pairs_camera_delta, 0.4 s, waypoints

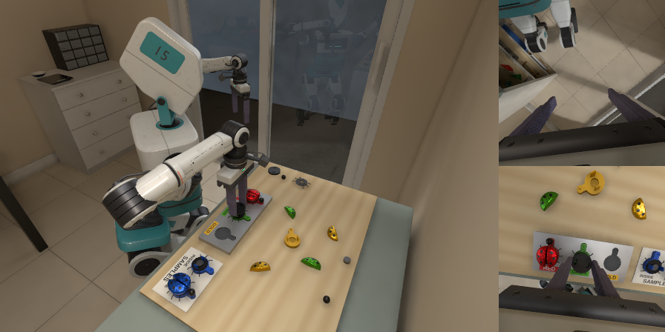R -37 127 865, 1 81 58, -50 50 -70, 48. L -44 -254 1360, 1 81 58, -42 -52 74, 128. Base. Camera 672, -1 -81 -58

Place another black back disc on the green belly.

R: position x=+1 y=+0 z=+0 rotation rx=+0.0 ry=-7.7 rz=-5.5 grip=-9 | L: position x=+0 y=+0 z=+0 | base forward=+0 left=+0 turn_left=+0.0
